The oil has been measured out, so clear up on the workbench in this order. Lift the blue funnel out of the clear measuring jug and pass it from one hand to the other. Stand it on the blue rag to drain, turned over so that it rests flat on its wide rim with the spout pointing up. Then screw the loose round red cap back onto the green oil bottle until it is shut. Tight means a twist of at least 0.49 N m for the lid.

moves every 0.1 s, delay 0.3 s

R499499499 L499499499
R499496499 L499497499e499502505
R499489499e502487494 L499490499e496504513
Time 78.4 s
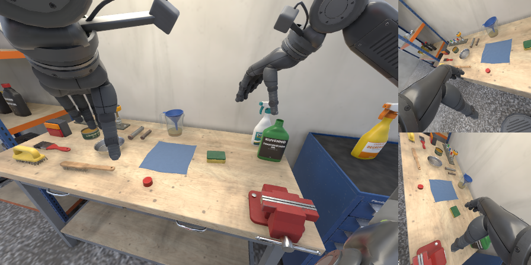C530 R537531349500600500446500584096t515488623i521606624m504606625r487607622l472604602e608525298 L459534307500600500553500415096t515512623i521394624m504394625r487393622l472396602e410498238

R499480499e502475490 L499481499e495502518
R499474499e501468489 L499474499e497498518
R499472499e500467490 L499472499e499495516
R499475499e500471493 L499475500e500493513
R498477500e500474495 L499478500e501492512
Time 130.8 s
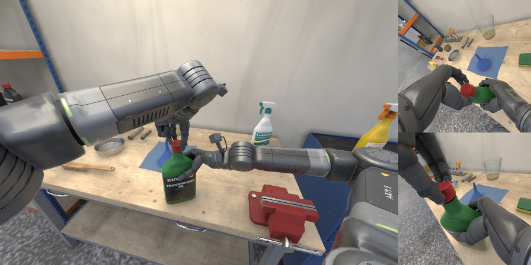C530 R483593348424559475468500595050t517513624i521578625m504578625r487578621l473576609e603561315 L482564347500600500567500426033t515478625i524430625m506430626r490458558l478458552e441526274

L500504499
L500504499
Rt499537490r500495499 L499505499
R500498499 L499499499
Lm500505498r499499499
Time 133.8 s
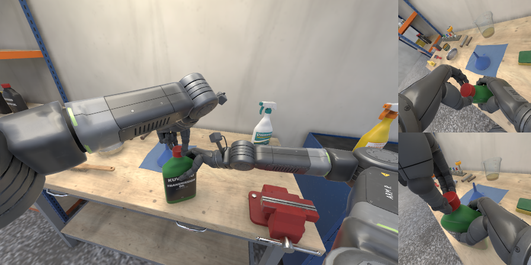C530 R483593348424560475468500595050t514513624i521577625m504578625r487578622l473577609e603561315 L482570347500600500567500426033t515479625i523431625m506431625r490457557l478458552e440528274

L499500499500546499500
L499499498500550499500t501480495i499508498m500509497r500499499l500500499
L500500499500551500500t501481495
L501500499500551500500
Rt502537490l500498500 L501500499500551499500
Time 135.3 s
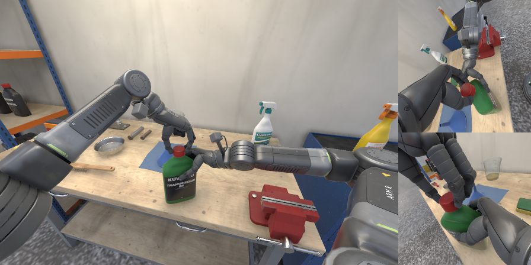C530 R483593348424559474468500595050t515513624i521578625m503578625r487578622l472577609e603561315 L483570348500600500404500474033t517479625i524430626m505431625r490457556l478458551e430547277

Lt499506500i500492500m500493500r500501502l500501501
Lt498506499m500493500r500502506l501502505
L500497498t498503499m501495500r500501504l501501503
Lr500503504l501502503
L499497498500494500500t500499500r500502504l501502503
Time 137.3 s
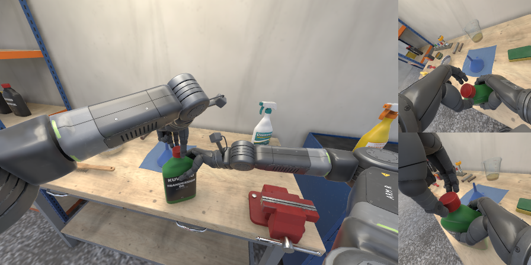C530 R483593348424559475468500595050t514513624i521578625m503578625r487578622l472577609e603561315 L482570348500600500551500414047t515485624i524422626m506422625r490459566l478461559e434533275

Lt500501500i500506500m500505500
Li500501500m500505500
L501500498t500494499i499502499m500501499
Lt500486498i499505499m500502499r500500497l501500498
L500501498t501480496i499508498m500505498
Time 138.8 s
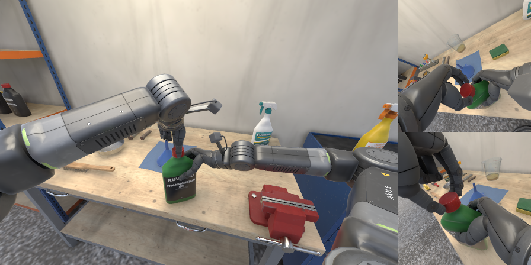C530 R483593348424560475468500595050t515513624i521578625m503578625r487578622l472577609e603561315 L483570348500600499508499400032t515478624i524432625m506431625r490459559l479460554e425537274

L500500499500551499500t500482496r500499499l500499499
L499500499500551499500
L500500499501551500500
L501500498501545500500t499488498i499506499m500505499
L501499497501527500500t500497500i500501500m500501500
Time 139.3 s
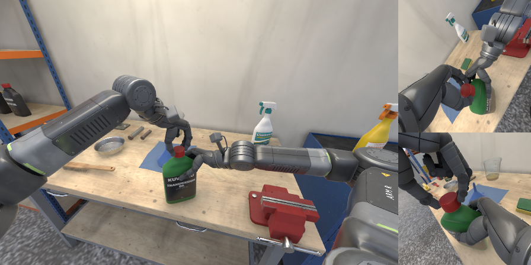C530 R483593348424559475468500595050t515513624i521578625m503578625r487578622l472577609e603561315 L483570348499600499428499430032t517478624i524432625m506431625r490458556l478458551e420548274

L500500498500511500500t500501500i500499500m500499500
L498500498500502500500t500501500i500499500m500498500
L499499498t499501500i500498500m500498500
Lt499502500i500497500m500497500
Lt499506500i500491500m500493500r500501502l500501502
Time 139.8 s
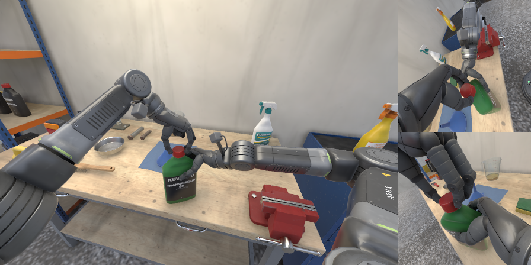C530 R483593348424559475468500595050t515513624i521578625m503578625r487578622l472576609e603561315 L483570348499600500403499474035t517481625i524431626m506431625r490458556l478458551e431549278

Lt499506500m500493500r500503503l500501503
L500498498t499503500r500501506l501502505
L499497498t499499500m501498500r500501504l500500503
Rl501498500 L499497498500494500500r500500503l500500503
L499498498500477500500r500500502
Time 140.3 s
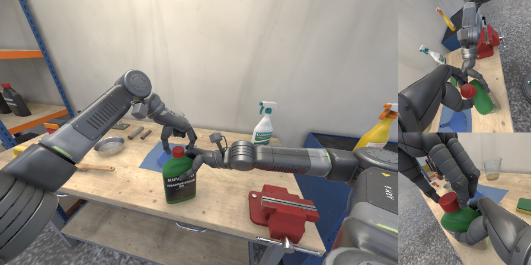C530 R483593348424560475468500595050t515513624i521578625m503578625r487578622l472576609e603561315 L483570348499600500403499474049t516487625i524422626m506423625r490460559l478459554e431549278

L499499498500460500500r500500502l500500502
L498499498500452500500r500500502
L499498498500450500500r500500503l501501502
L500498498501450500500
L501499498501450499500
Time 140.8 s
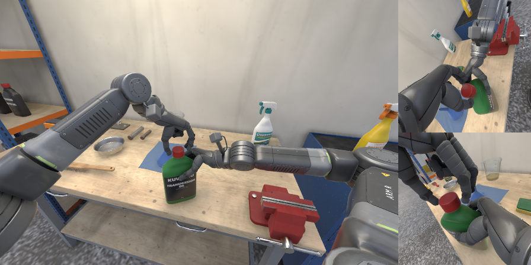C530 R483593348424559475468500595050t515513624i521578625m503578625r487578622l473576609e603561315 L483570348499600499415499448049t515485625i524421626m507422625r490460563l478460558e424550276

L501499498500450499500
L500498498500450499500
L499498498500449500500
L499498498500450500500
L499499498500464500500
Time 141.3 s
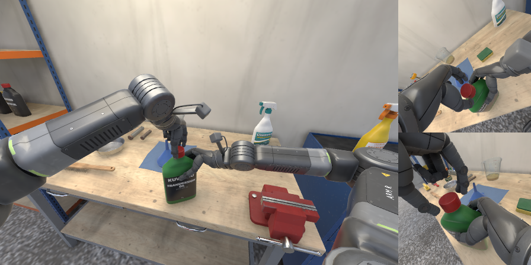C530 R483593348424559475468500595050t515513624i521578625m503578625r487578622l473576609e603561315 L483570348500600500493500400049t515485625i524421626m507422625r490460566l479461559e421543274

L500499498500482500500
L499499498500495500500
hold
hold
R500499498
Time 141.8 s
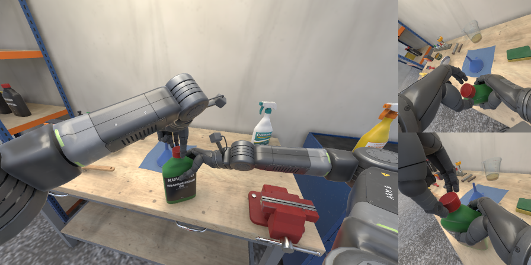C530 R483593348424559475468500595050t515513624i521578625m503578625r487578622l473576609e602561315 L482570348500600500551500414049t515485625i524421626m507422625r490460566l479461559e433538276

R500500498
hold
hold
hold
Lt500497500i500503500m500502500
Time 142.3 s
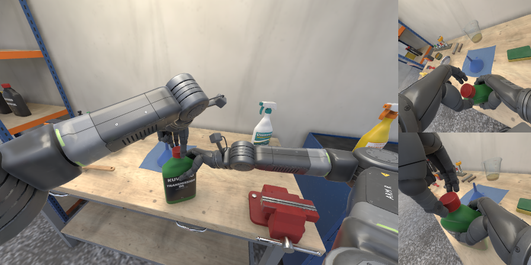C530 R483593348424559475468500595050t515513624i521578625m504578625r487578622l473576609e603561315 L482570348500600500550500414049t515485625i524421626m507422625r490460566l479461559e434538277

L499502498t500496500i500502500r500500499
L499505497t500489498i500506499m500505499r500500498l500500498
Lt500496500i500505500m500504501r499500500l500501500
Lt500497500i500505500m500504500r500500501l500500501
L499499499t500503500i500504500m500504500
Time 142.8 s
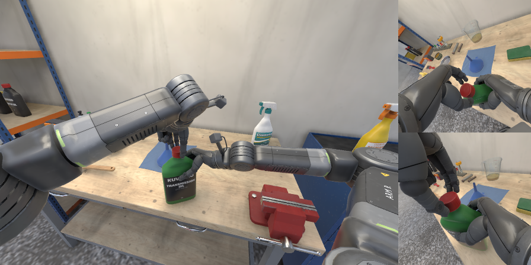C530 R483593348424559475468500595050t516513624i521578625m504578625r487578622l473576609e603561315 L482570348500600500550500414045t515483625i524423626m507423625r490460566l479461559e434538277

Rt500538490i499481496m501489498 Li500505500m500505500
Lt500495499i500502499m500502499
Lt501480496i499508498m499507497r500500498l500500498
L500500498t503469491i498514496m499513495r500500497l501500497
Lt503467489i498517495m499516494
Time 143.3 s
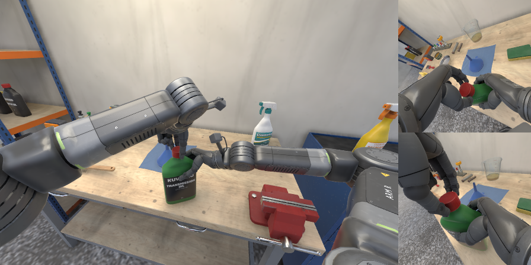C530 R483593348424559475468500595050t516513624i521577625m504578625r487578622l473576609e603561315 L482571348500600500550500414035t515480624i524430626m507429625r490460566l479461560e433539277

L499500499t503468489i498518495m500517494r500500497l501499497
Lr500500497
Lt503467488r500500497l500500498
Rt499538490r501495500 L499501499500503500500r500500497l500500498
L499501499500520500500
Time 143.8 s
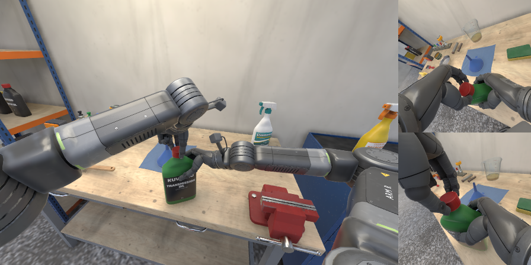C530 R483593348424559475468500595050t516513624i521578625m504578626r487578622l473576609e603561315 L482571347500600500550500414031t515476624i524431625m506430624r491460562l479460556e433539277

L499500499500538500500r500499497l500499498
L499500499500544500500
L499500499501540500500
L500500499501536500500r499499499l500499498
L500501499500535499500
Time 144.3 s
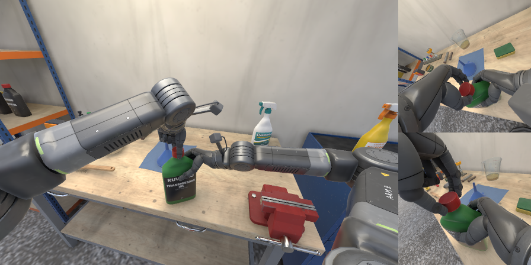C530 R483593348424560475468500595050t516513624i521578625m504578626r488578622l473576609e602561315 L482571347500600500520500402031t515476624i524431625m506430625r491460558l479459553e427541276

L500500499500534499500
L500501499500535499500t495467488i498519495m500513495r500499499
L501500499501529500500
L501500498500520500500t489468488i498520494r500498499
Rt497538490r500495499 L501501497500515500500
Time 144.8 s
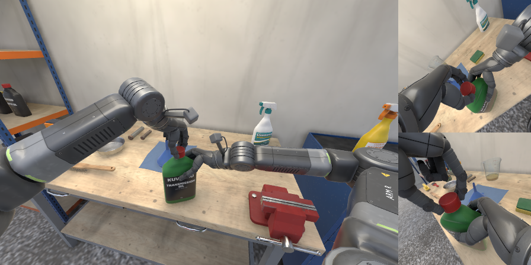C530 R483593348424560475469499595050t516512625i521577625m504577625r488577622l473575609e603561315 L482571348500600500459500409029t525476624i524430625m505433624r490459557l478458551e418549274

L501501497500514500500t485468488
R500497499500500500500 L500498498500498500500
Lt483468488
L500498498
Lt483468487
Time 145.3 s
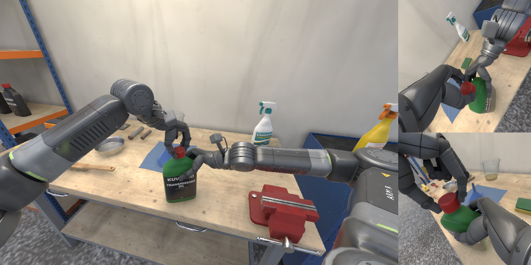C530 R483593348423560476470499595050t516511625i520577625m504577625r487576622l473575609e603561315 L482572348500600501435500424029t526475624i522429625m505433624r490457556l478458551e419552274

hold
Lt491476492i500514496m501509497
Lt496493499i500504499m500503499
Lt500501500i500499500m500500499
Lt499501500i500499500m500499500
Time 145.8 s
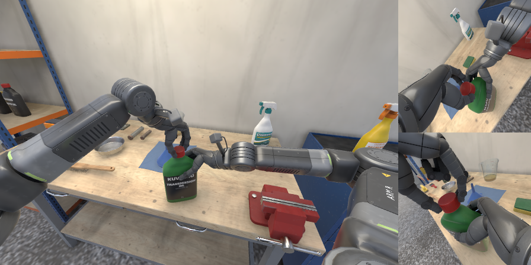C530 R483593348423560478471499596050t516512625i520577625m504577625r487576622l473575609e603561315 L482571348500600500441500419030t523475624i523429625m505432625r490457556l478458551e418551274

Lt498502500i500498500m500498500
Lt498502500i500498500m500498500
Lt497507500i500495500m500493500r500501502l500501501
Lt494509500i500493500m501492501r500502504l500502504
Lt493506500i500496500m501493501r500503505l500502506
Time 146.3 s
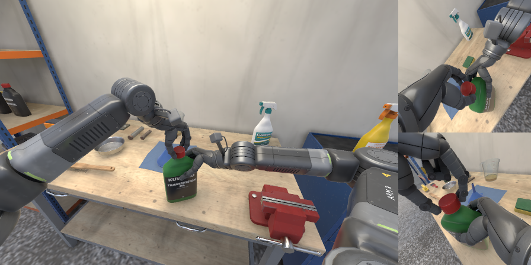C530 R483593348423559476470499595050t513512624i520577625m504577626r487577622l473576609e603561315 L482571348500600500440500420035t525478624i523426626m504430625r490457556l478458551e418551274

Lt494502500i501499500r500501506
Rt502538490i501483497r501495499l499497500 L499498498m501499500
L500494498t498500500r500499503l501500502
L499487497t499502500i500498500m501498500r500500502e500486498
L498479495500498500500l500500502e500476497
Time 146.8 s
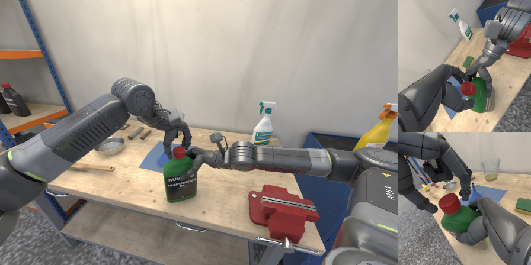C530 R483593348423559476470499595050t513512624i520577625m504577626r487578622l473577609e603561315 L482571348500600500440500420050t517486624i524420626m505421625r490459562l478460557e418551274

R500497498e502497499 L494472493500496500500t499503500i500497500m500497500r500501501e497470493
R501493498e501500499 L490469487500494500500t500503500i500497500m500497500r500501501l500500501e489465488
R503487499e503500497 L484470480500491500500m500497500e483464483
R508478502501501500500t503538490r500495499 L479472473500487500500t500503500i500497500m500496500e477471479
R515473506501502500500 L476477470500485500500e475479478
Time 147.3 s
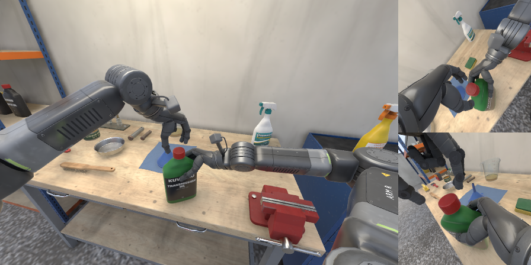C530 R483593348423560476470499595050t513512624i521577625m504578626r488578622l472577609e603560315 L481563346500600500443500418055t515489624i524418626m506418625r490460565l478461559e417544273

R526473512500504500500 L476481471500486500500e478484480
R536477518500506500500 L480484475500488500500t500501500e483487483
R545482522500508500500t504538490 L487488482499492500500e489492488
R550486524500508500500 L492493488499495500500e495493493
R552490525500509500500 L496496494e498497497
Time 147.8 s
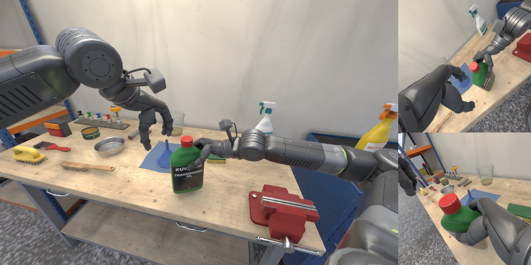C530 R489584351423560478473499596050t513512624i521577625m504578626r487578622l472577609e607559310 L471552335500600500460500408062t515492624i524415626m506414625r490460566l478461559e406530262

R551491525500509500500
R550493525500509500500
R551495525500509500500t504538490l501496500
R552496526501509500500
R551497525500508500500e506505486
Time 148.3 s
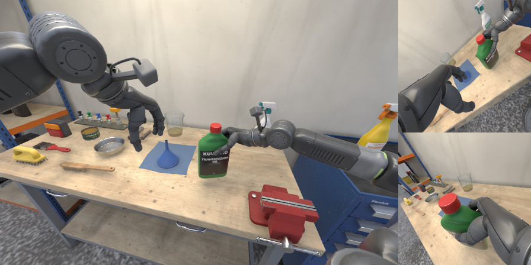C530 R516578366420560491488500599050t514512624i521577625m504578626r487578622l472576609e616557296 L467549330500600500468500405063t515492624i524414626m506414625r490460566l478461559e402528258

R552498525500509500500
R551497525500509500500
R551497525500509499500
R551498525500509499500 L499499498
R551499525500509500500
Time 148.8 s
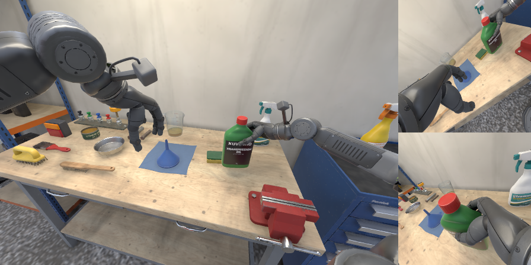C530 R542578380420559503504500600050t514512624i521577625m504578626r487578622l472576609e620558287 L467549330500600500468500405063t515492624i524414626m506414625r490460566l478461559e402528258

R551501526500509500500t504539490l501497500
R551502526501509500500
R550505525501509500500
R548507523500509500500
R543509521500508499500
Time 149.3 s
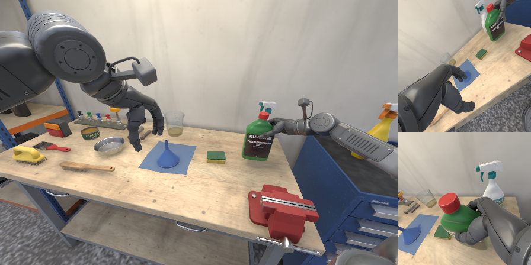C530 R568579394421560515519500598050t515512625i521577625m504578626r487578622l473576609e620558286 L467549330500600500468500405063t515492624i524414626m506414625r490460566l478461559e402528258

R535514517500507499500
R526518513500505500500
R515518507500503500500
R508515503
R502510499
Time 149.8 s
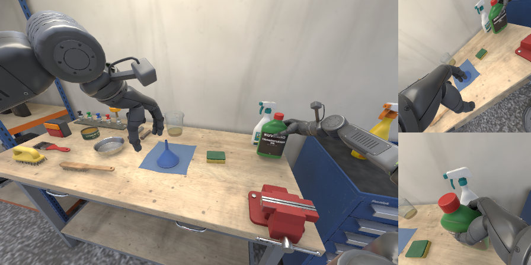C530 R590586406424560525532500595050t515512625i521577625m504578626r487578622l473576609e618559291 L467549330500600500468500405063t515492624i524414626m506414625r490460566l478461559e402528258

R500504498
hold
hold
hold
hold
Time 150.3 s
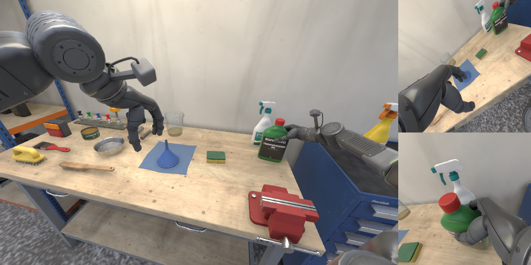C530 R594593408425560527533500594050t515512625i521577625m504578626r487578622l473576609e617560294 L467549330500600500468500405063t515492624i524414626m506414625r490460566l478461559e401528258

hold
hold
hold
R500497498
R500499498
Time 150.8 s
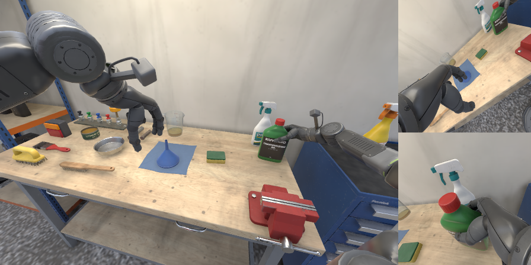C530 R594593408425560527533500594050t515512625i521577625m504578626r487578622l473576609e617560294 L467549330500600500468500405063t515492624i524414626m506414625r490460566l478461559e402528258

R499500498
R499501498
R499497499
hold
hold
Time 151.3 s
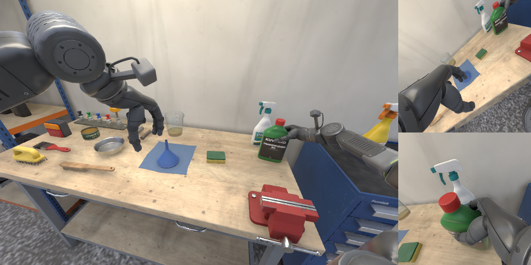C530 R594593408425560527534500594050t516512625i521577625m504577626r487577622l473575609e617560294 L467549330500600500468500405063t515492624i524414626m506414625r490460566l478461559e402528258

hold
hold
hold
Rt502537491i499483497m500490497l501498500
R498498499t501518498i500492499m500495499r500498500l501499500
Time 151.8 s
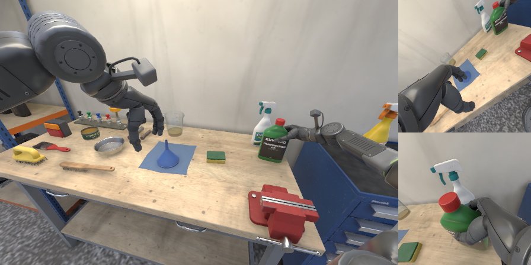C530 R594593408425560527533500594050t516512625i521577625m504577626r488577622l473575609e617560294 L467549330500600500468500405063t515492624i524414626m506414625r490460566l478461559e402528258

Rt500499500i501500500m500500501r500501500l500501500
Ri501501500m500501500
Rt501500500i500502500m500502500r500502500l500502500
Rt501500500i500502500m500502500r500503500l500503500
R499499499t501499500i500503500m500503500r500504500l500504500
